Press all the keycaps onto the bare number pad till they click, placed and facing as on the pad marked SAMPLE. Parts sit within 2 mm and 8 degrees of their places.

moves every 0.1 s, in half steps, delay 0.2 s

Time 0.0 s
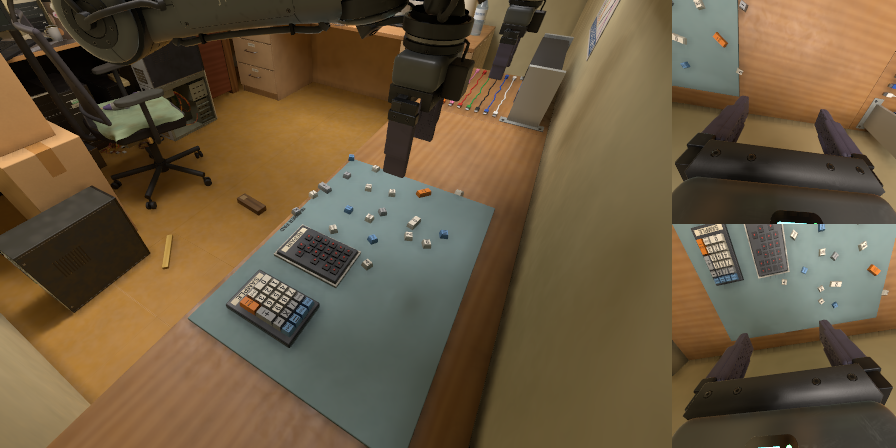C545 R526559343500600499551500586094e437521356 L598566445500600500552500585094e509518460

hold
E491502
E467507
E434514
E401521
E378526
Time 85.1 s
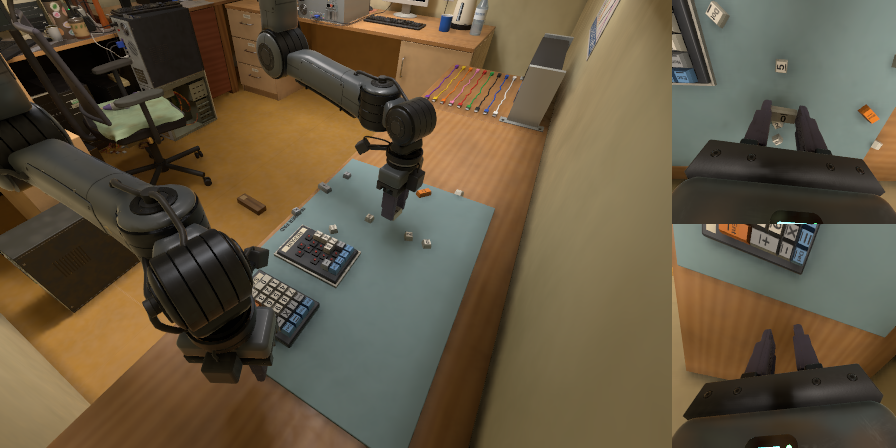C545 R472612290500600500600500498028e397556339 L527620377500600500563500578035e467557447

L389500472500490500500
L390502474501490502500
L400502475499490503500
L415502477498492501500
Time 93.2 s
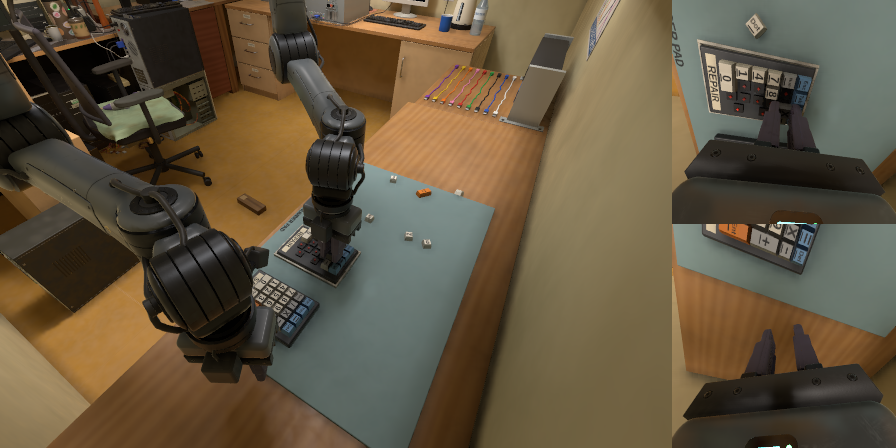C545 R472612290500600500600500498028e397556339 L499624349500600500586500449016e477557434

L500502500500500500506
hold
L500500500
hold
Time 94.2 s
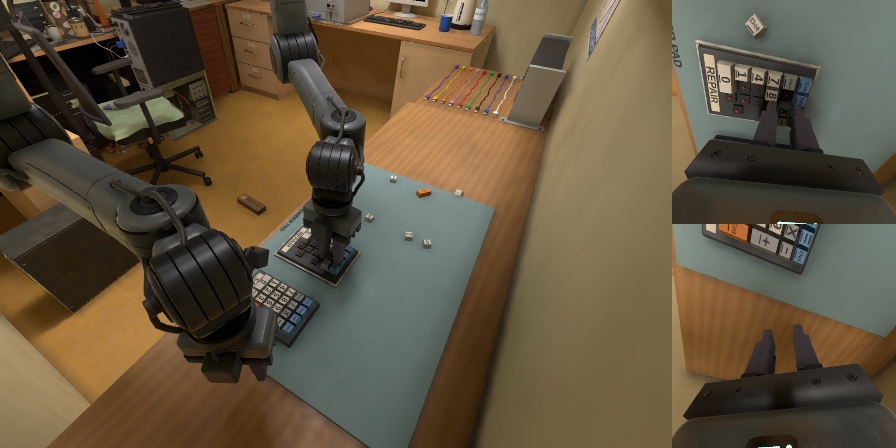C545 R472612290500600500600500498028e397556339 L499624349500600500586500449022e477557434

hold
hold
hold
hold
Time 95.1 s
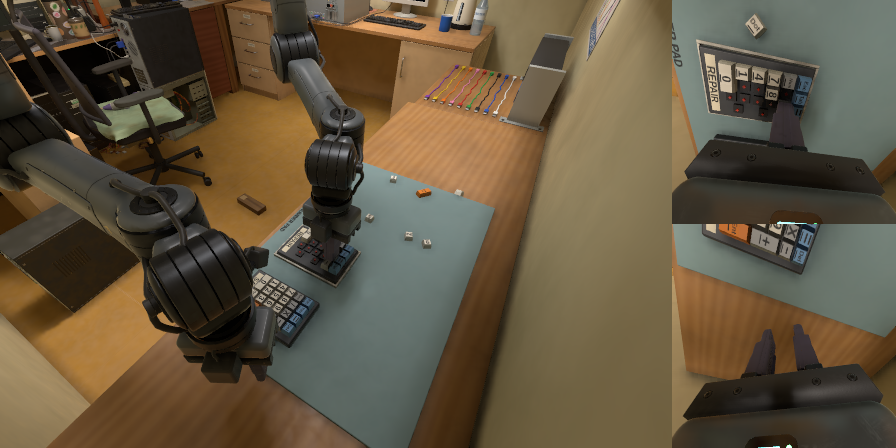C545 R472612290500600500600500498028e397556339 L499624349501600500586499449000e478557434

L500520500
L500524500
L500524500
hold
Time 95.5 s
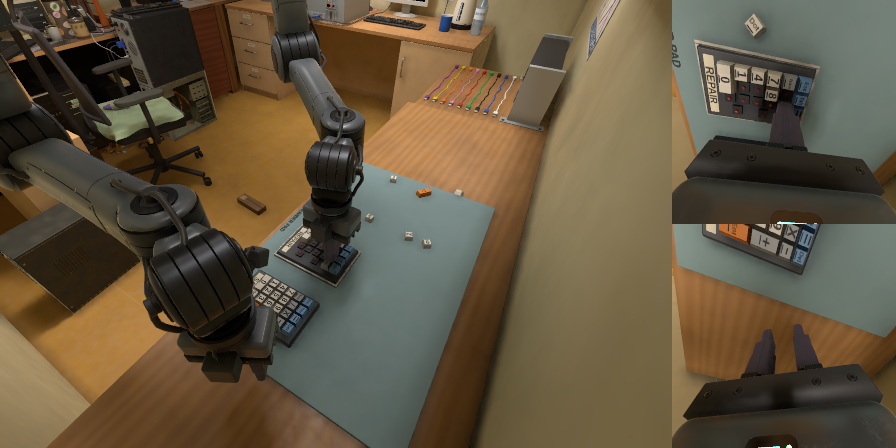C545 R472612290500600500600500498028e397556340 L499624349500600500586500449000e478557434

L500524500500500500500
hold
L500520500
L500508500
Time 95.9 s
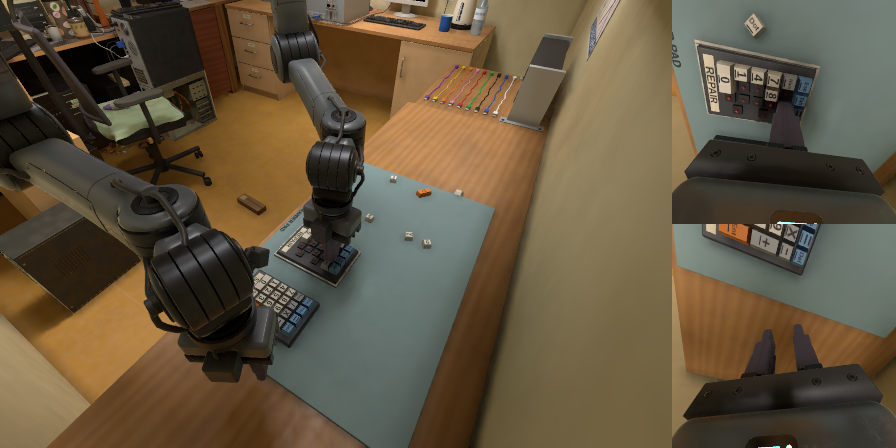C545 R472612290500600500600500498028e397556340 L499624349500600500586500448000e478557434

L499494503
L501484513
L506480529500500500528
L509486556
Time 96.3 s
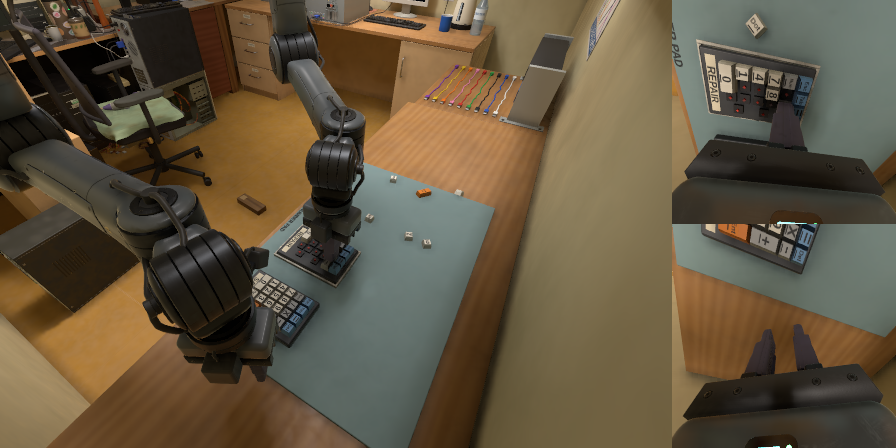C545 R472612289500600500600500498028e397556339 L499622351500600500586500449000e476557435

L510492581500502500500
L514496602
L515498613
L516500617
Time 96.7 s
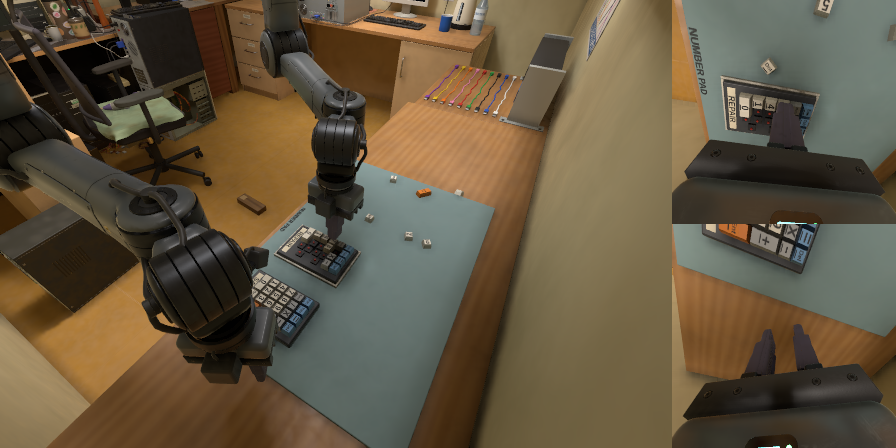C545 R472612290500600500600500498028e397556339 L501620367500600500585500448009e468557447

L516502617500502500500
L515502615
L516502617
L516500617502502499500
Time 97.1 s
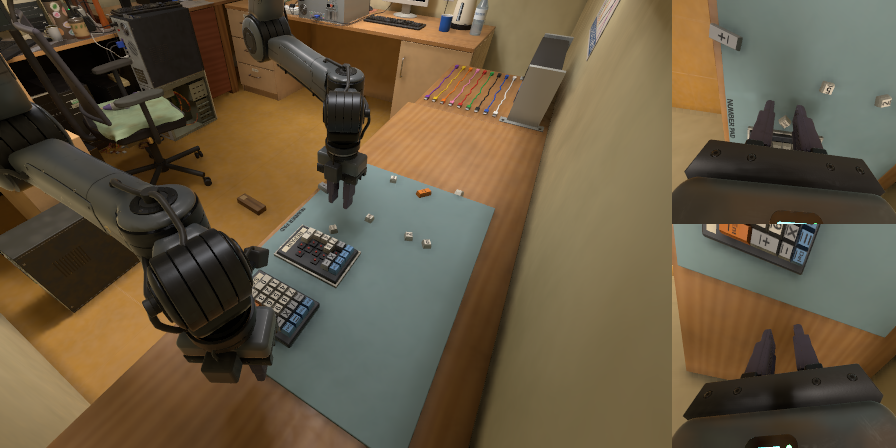C545 R472612290500600500600500498028e397556339 L505620396500600499585500447028e456552463

L516502614e454476528
L516512605
L512522589
L508522563
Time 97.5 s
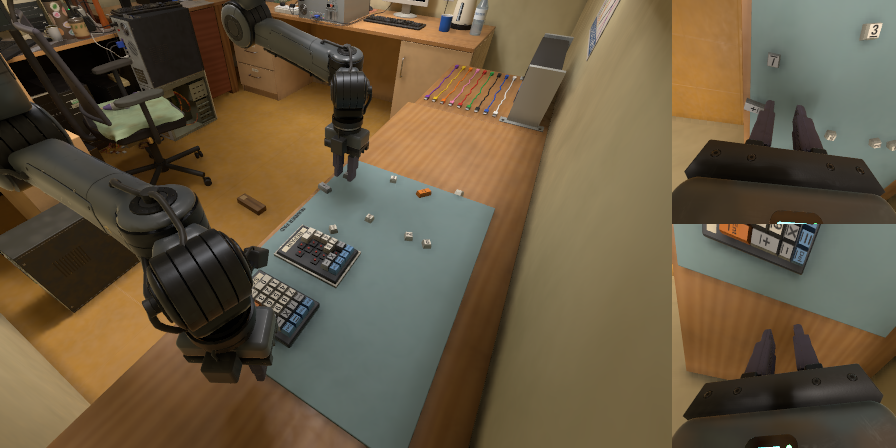C545 R472612290500600500600500498028e397556339 L508622420500600500584500446028e446547471

L507518538
L503512517
hold
hold
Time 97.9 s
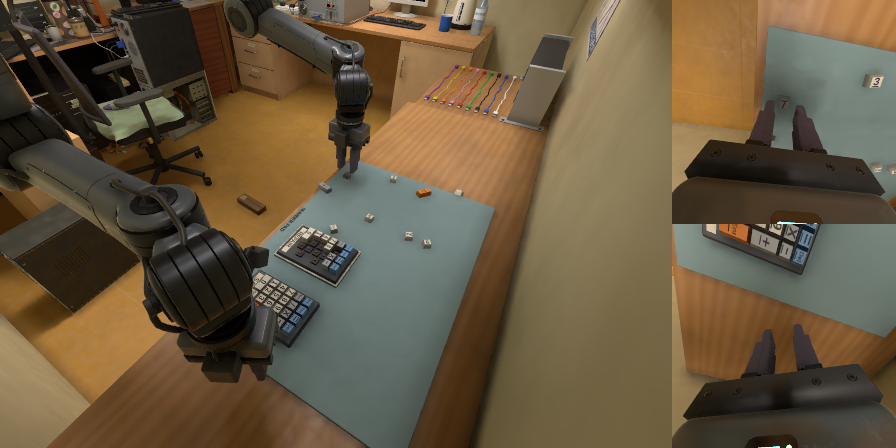C545 R472612290500600500600500498028e397556339 L509625428500600500584500446028e447544478

hold
L501508497
L501518497500502500500
L500524500
L500524500
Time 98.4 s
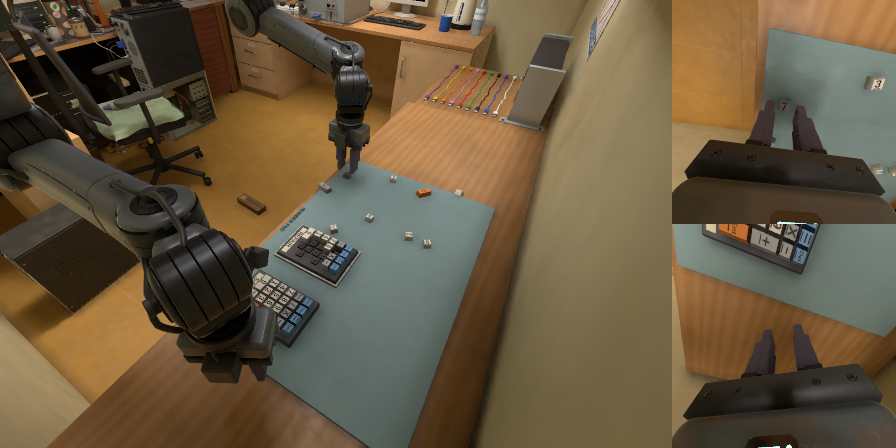C545 R472612290500600500600500498028e397556339 L509627427500600500584500446028e449543480

L500516500
L500508500500500500482
hold
hold
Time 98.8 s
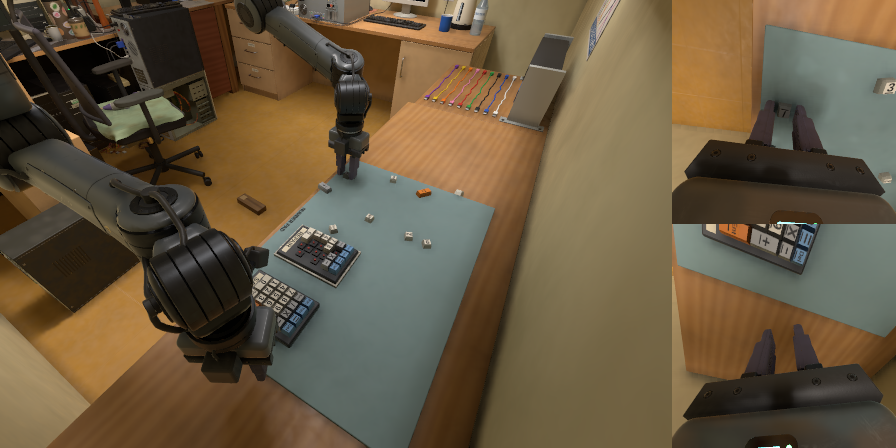C545 R472612290500600500600500498028e397556339 L509631428500600500584500446028e452543483

hold
hold
hold
hold
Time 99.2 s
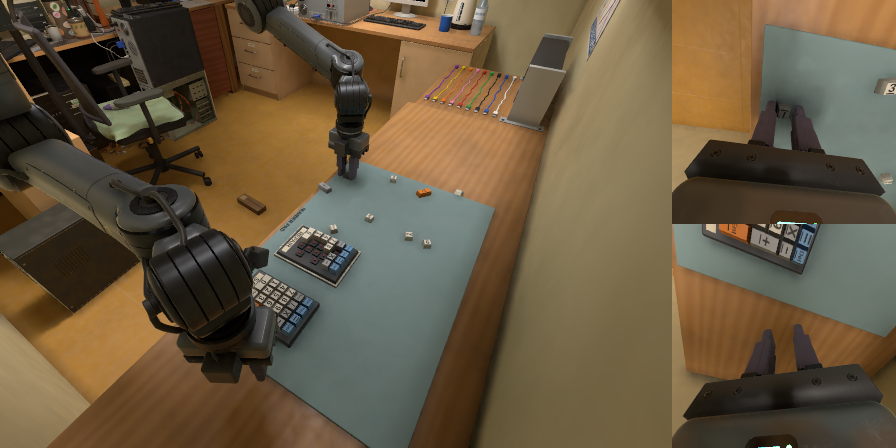C545 R472612290500600500600500498028e397556339 L509631427500600500584500446017e452543483

L500492500
L501480497500498500500
L498464485500492500500
L494456468500480500500
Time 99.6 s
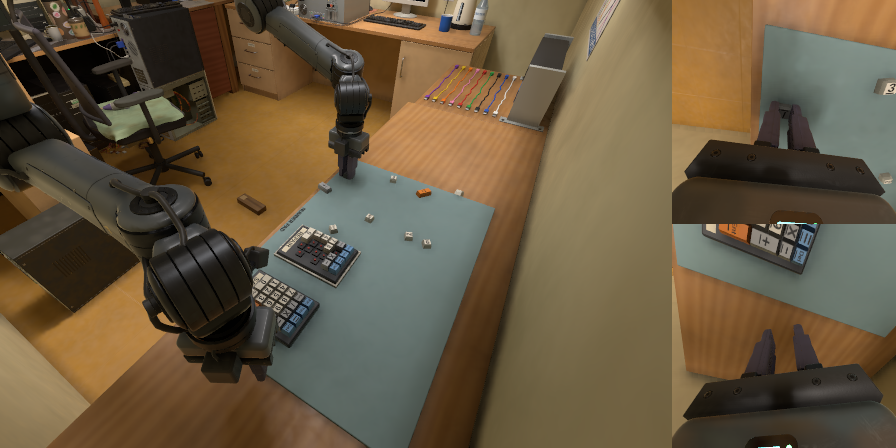C545 R472612290500600500600500498028e397556339 L509629427500600500584500446016e451543481

L493462439500462500500
L491474409500444500500
L490486384500430500500
L487494372500420500500
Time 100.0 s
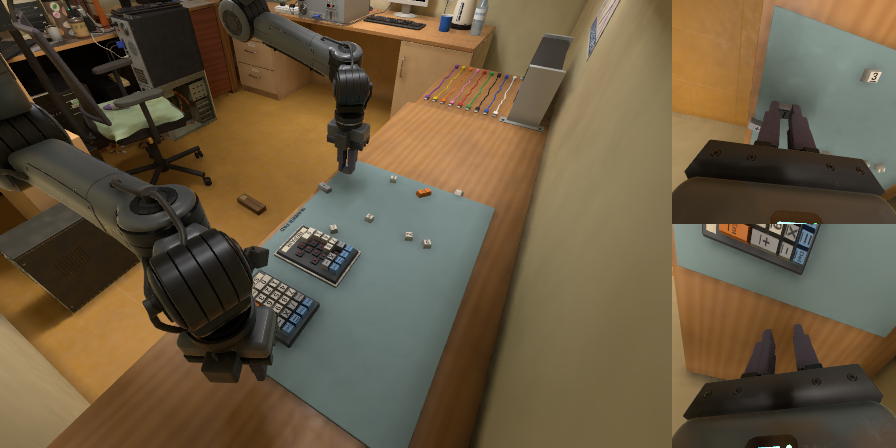C545 R471612290500600500600500498028e396556339 L508621417500600500594500465016e444547468

L485500368500416500500
L484502367500416500500
L484500367500418500500
L485498368497418499500
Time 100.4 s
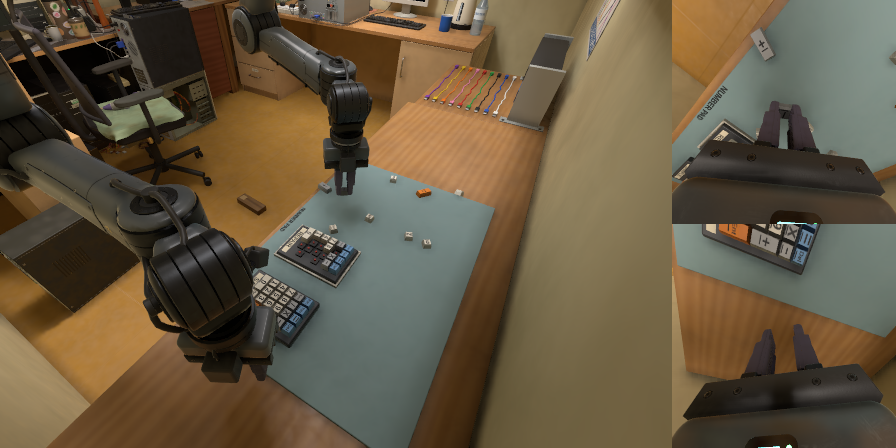C545 R472612290500600500600500498028e396556339 L505620389500600501597500525016e459553461

L485500380497424499500
L488502400498436501500
L491506428500456500500
L494510457500474500500
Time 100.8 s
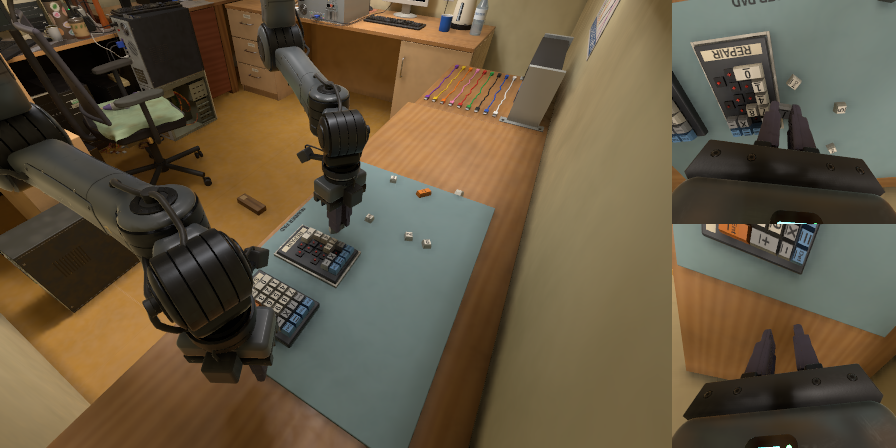C545 R472612289500600500600500498028e396556339 L502620360500600500562500578016e471557444

L498508482498486501500
L500502496
hold
hold
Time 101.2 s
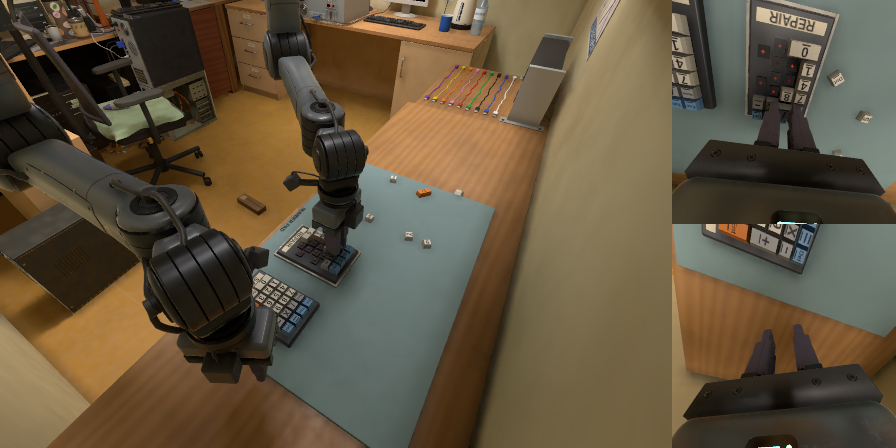C545 R472612290500600500600500498028e396556339 L501622354499600500551500586016e472557439

hold
L501504502
L503508501
L502510499
L499508498
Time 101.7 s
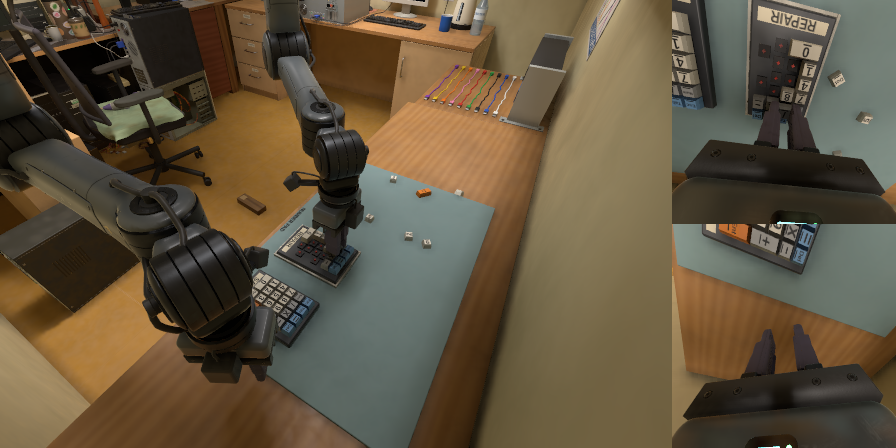C545 R472612290500600500600500498028e397556339 L501622354499600500551500586016e472557439

L500504500
L500502500499500498510
L500502500502500499506
hold
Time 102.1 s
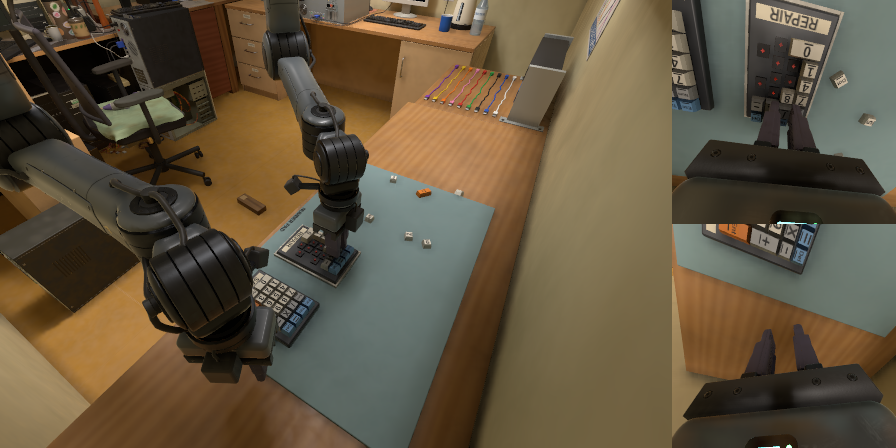C545 R472612290500600500600500498028e397556339 L502624354500600500552500586016e472557439

L500500500500500500500
hold
hold
hold
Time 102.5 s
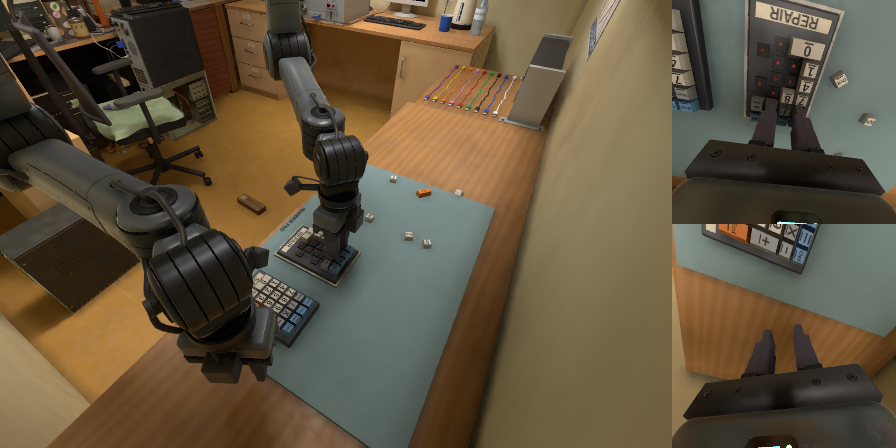C545 R472612290500600500600500498028e397556339 L501624354500600500552500586022e473557439

hold
L500496500
L500492500500500500478
L500494500
hold
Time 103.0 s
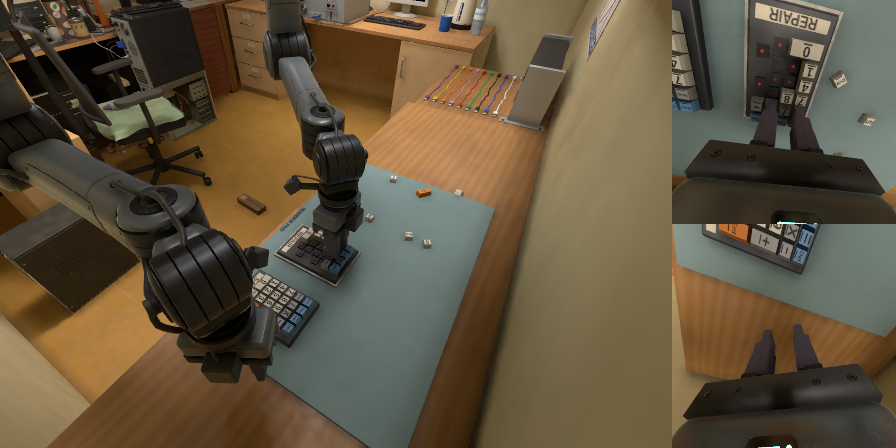C545 R472612290500600500600500498028e397556339 L501623354500600500552500586022e473557439

hold
hold
hold
hold
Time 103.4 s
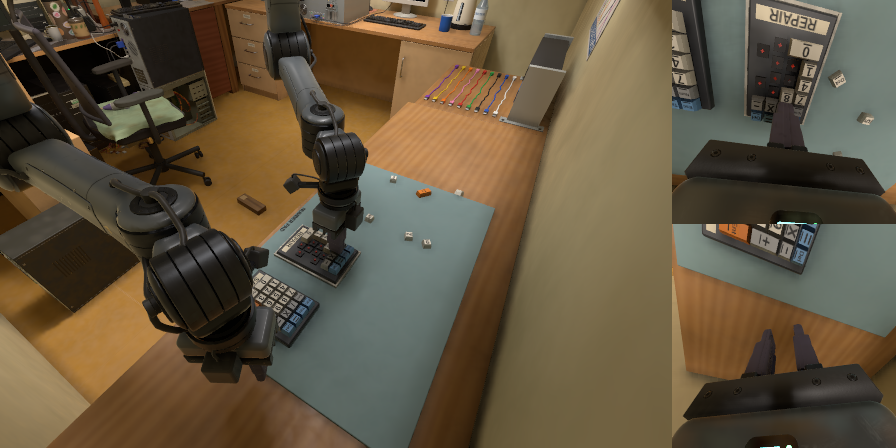C545 R472612290500600500600500498028e397556339 L501623354500600500552500586000e473557439

L500502500
L500506500
L500512500
L500514500
L500518500
L501524502
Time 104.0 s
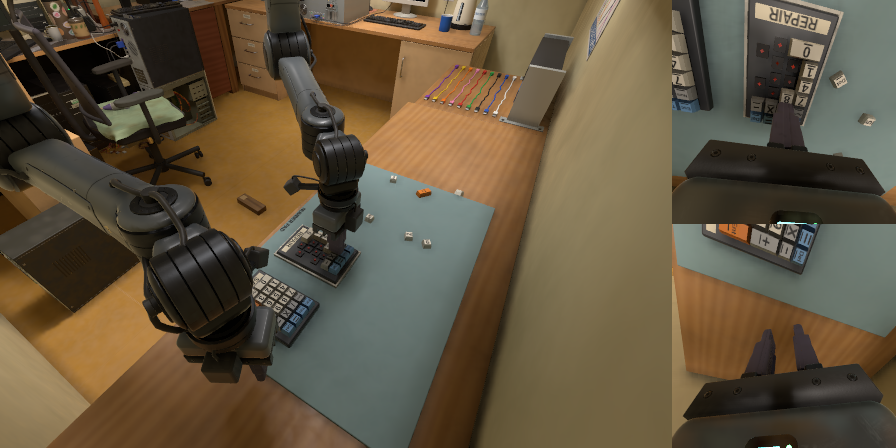C545 R472612290500600500600500498028e397556339 L501624354500600500552500586000e473557439

hold
hold
L501508502
L502494503
L506484510
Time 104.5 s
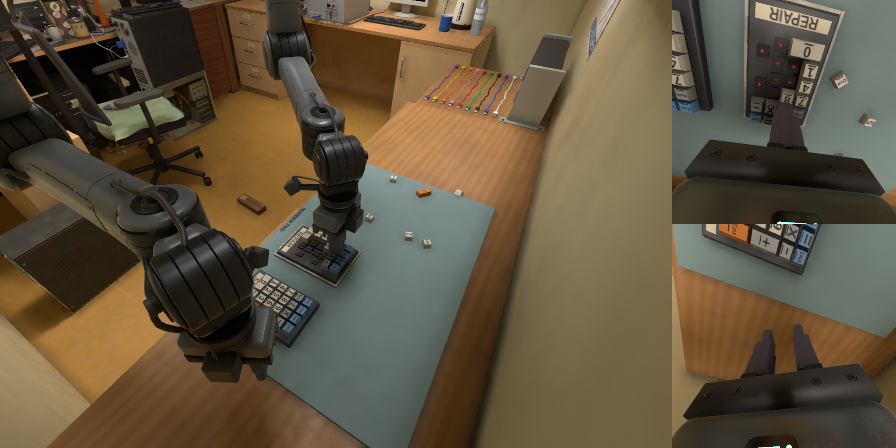C545 R472612290500600500600500498028e397556340 L501624354500600500552500586000e473557439

L515478521500502500528
L529484543
L542490564500504500500
L552496581
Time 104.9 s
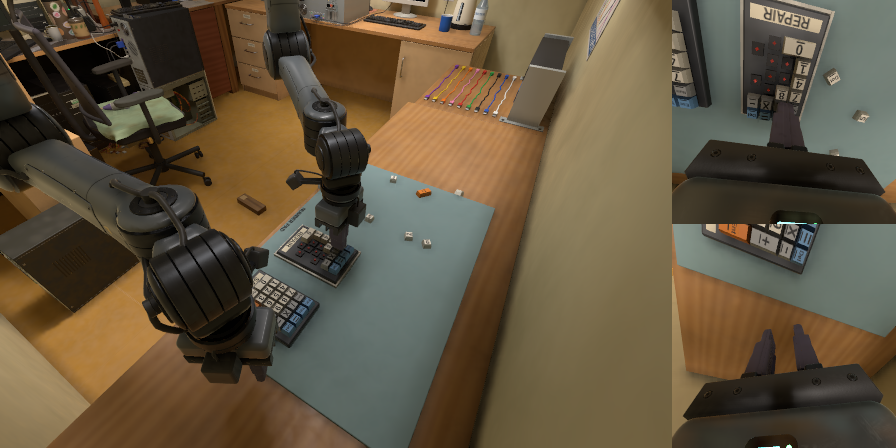C545 R472612289500600500600500498028e397556339 L504621357500600500552500585000e471557442

L559502588500504500500
L555512581500506500500
L546520570
L533522550500502500500
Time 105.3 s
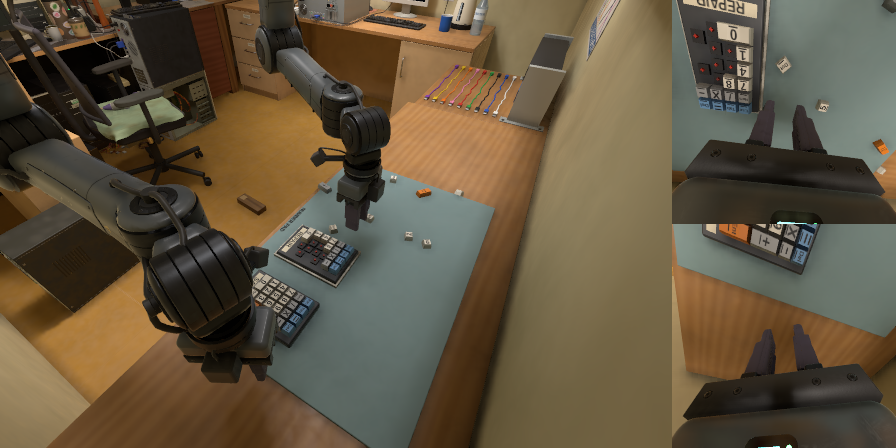C545 R472612290500600500600500498028e397556339 L516621375500600500555500584028e465556450

L521520530
L510512513
hold
L500500500
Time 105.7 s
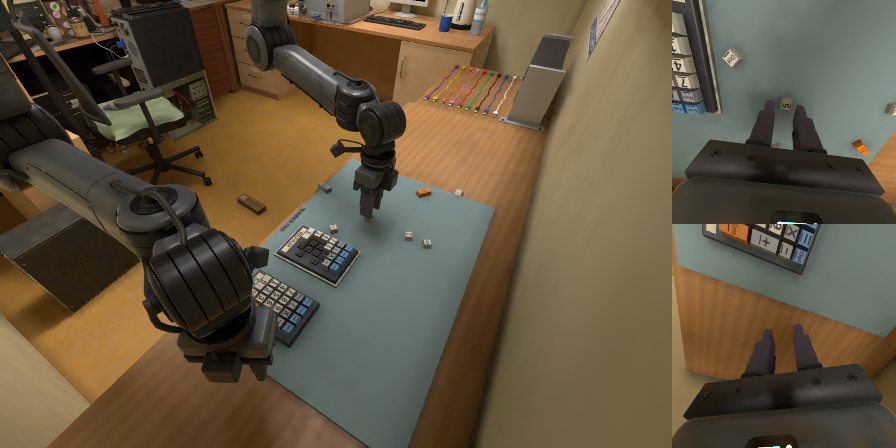C545 R472612290500600500600500498028e397556339 L522625385499600500556500583028e462556451

hold
hold
L500508500
L499518498
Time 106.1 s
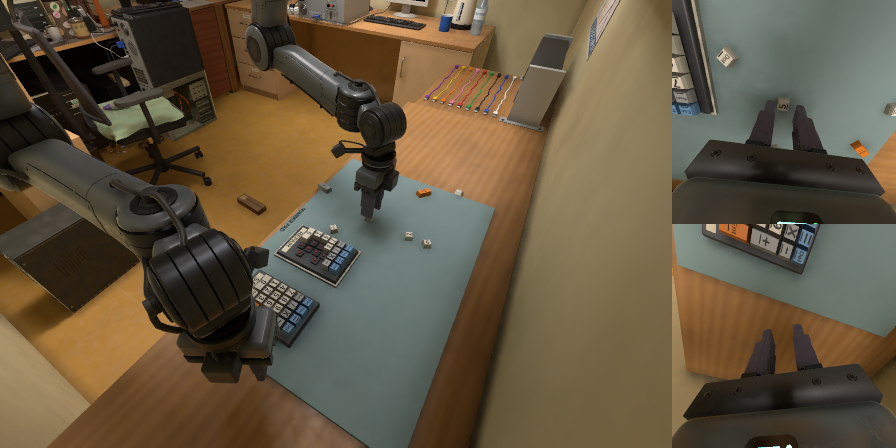C545 R472612290500600500600500498028e397556339 L522625385500600500556500583028e462556451

L499524498
L500524500
L500516500
L498508501500500500482
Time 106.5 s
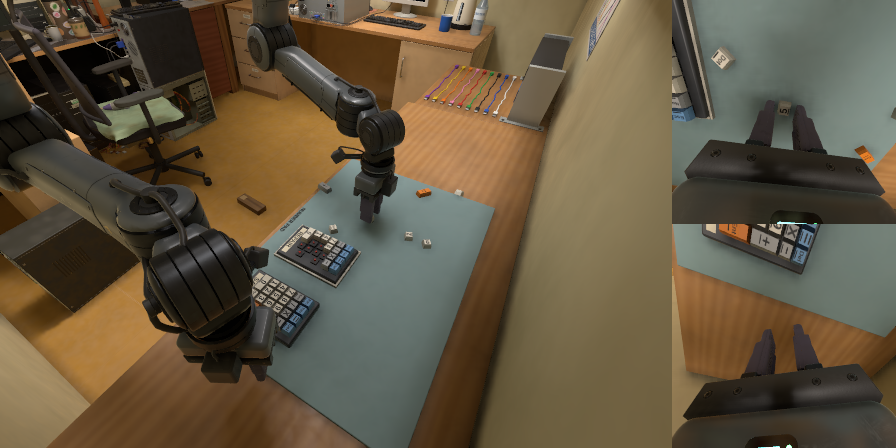C545 R472612290500600500600500498028e397556339 L522630385500600500556500583028e463556451

hold
hold
hold
hold
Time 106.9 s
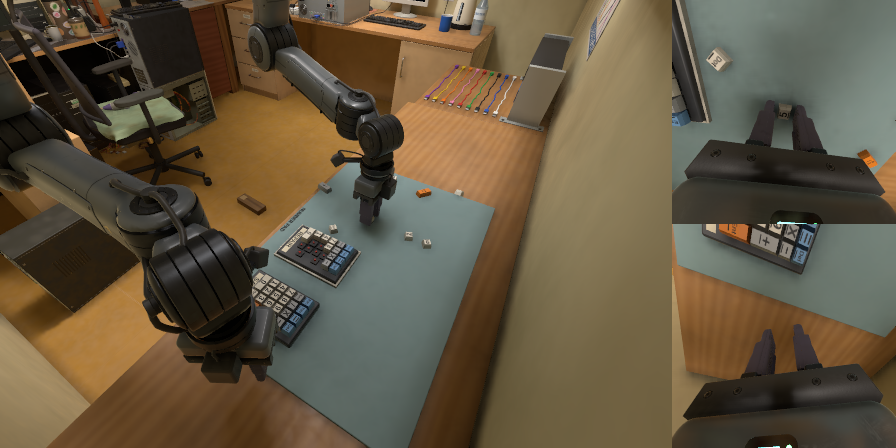C545 R472612290500600500600500498028e397556339 L522631385500600500556500583017e464556451

hold
hold
L500492500
L499480498500498500500
L493464493500490500500
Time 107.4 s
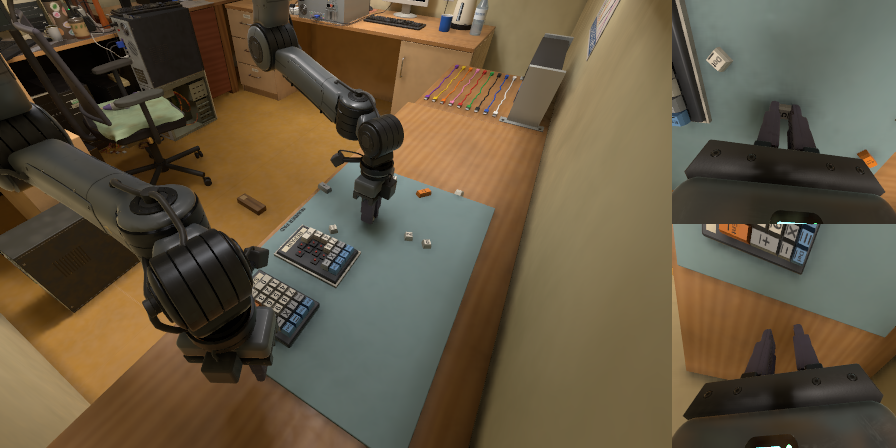C545 R472612290500600500600500498028e397556339 L522630385500600500556500583016e463556451

L484456486500476500500
L472462473500452500500
L457474461500428500500
L445486449500410500500
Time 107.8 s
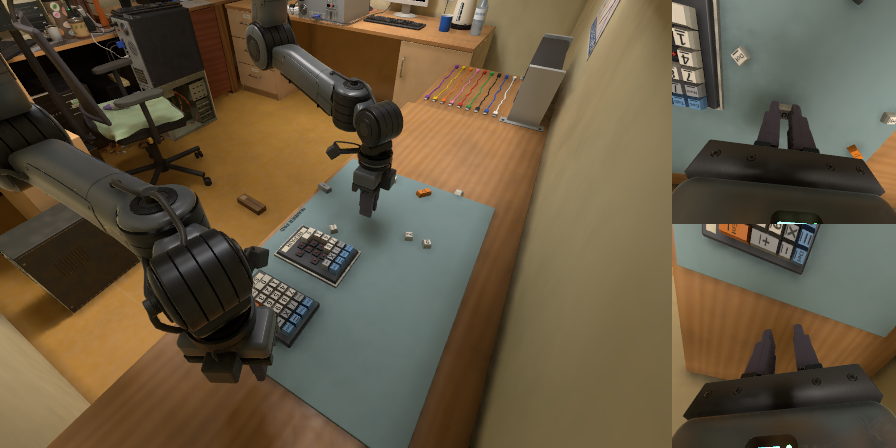C545 R472612290500600500600500498028e397556339 L517621380500600500531500595016e463556452

L438496444500400500500
L436500441500394500500
L437502443500396500500
L442502449500404500500
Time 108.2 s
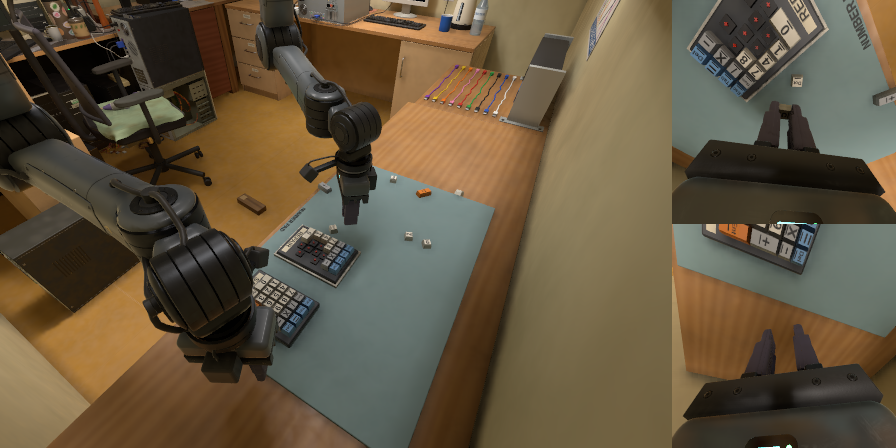C545 R472612290500600500600500498028e397556339 L505620369500600500466500594016e469556450

L449502456500418500500
L464504468500442500500
L480510482500464500500
L490508492
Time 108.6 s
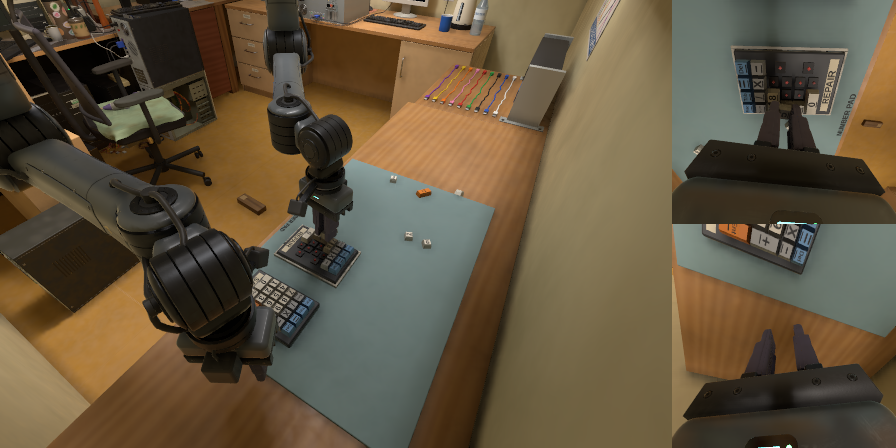C545 R471612289500600500600500498028e396556339 L494621360500600500419500558016e472557442

L498502497500496500500
hold
hold
hold
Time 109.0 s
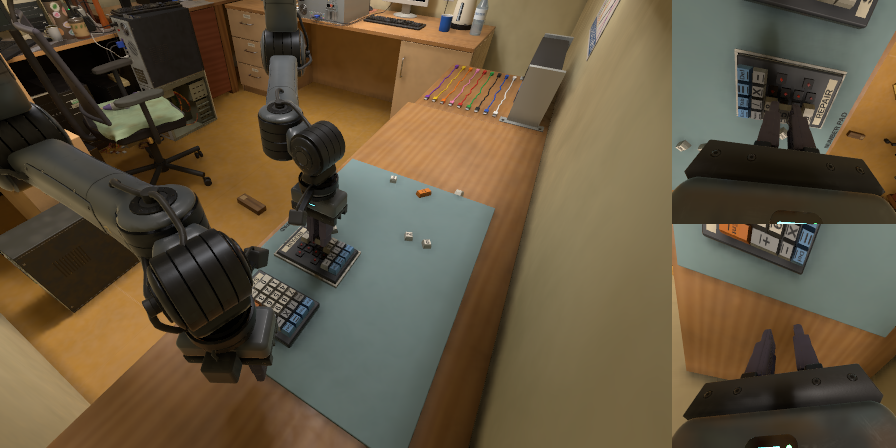C545 R472612290500600500600500498028e397556339 L493622359500600500414500552016e471557441

L500506500
L501510502
L500510500
L500508500
hold
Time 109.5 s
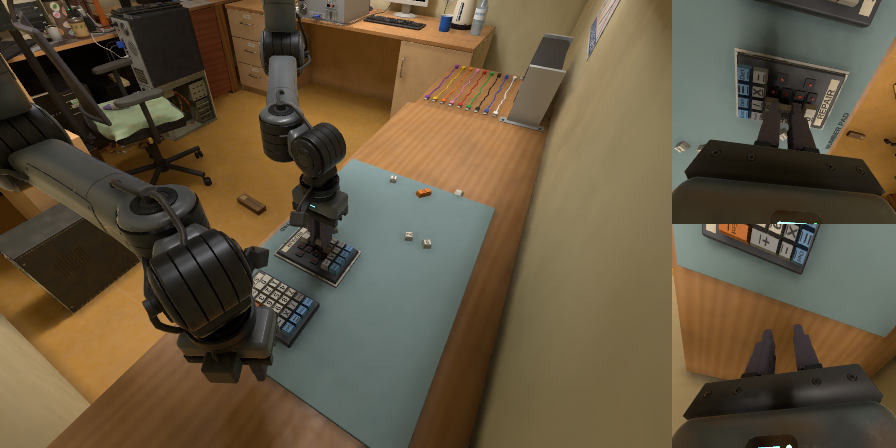C545 R472612290500600500600500498028e397556339 L494623359500600500414500552016e470557440

L500502500500500500510
L500500500500500500506
hold
hold
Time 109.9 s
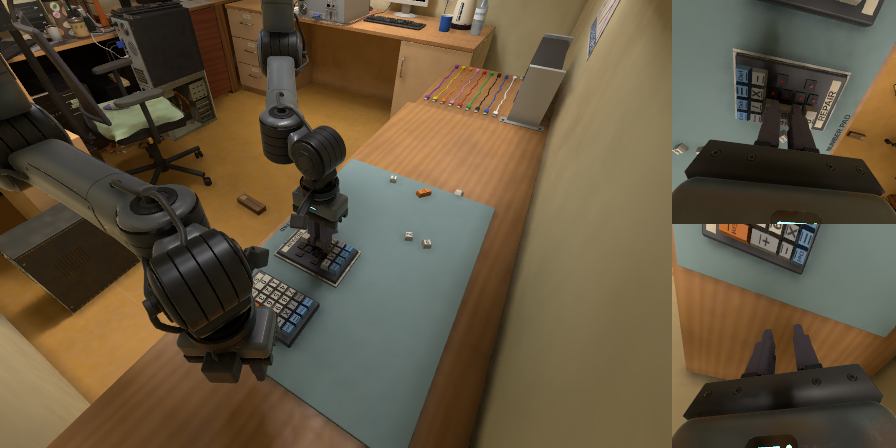C545 R472612290500600500600500498028e397556339 L493624359500600500414500552016e469557440

hold
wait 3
L500496500
L500494500500500500478
L500494500
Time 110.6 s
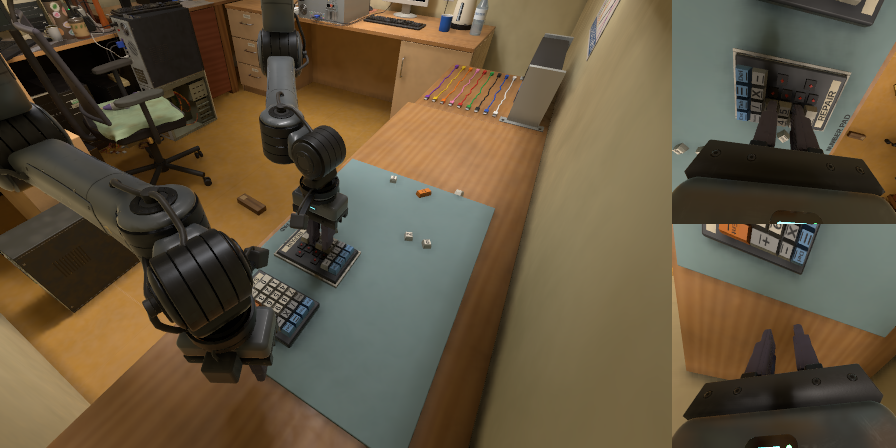C545 R472612290500600500600500498028e397556339 L493624359500600500414500552022e469557440

hold
hold
hold
hold
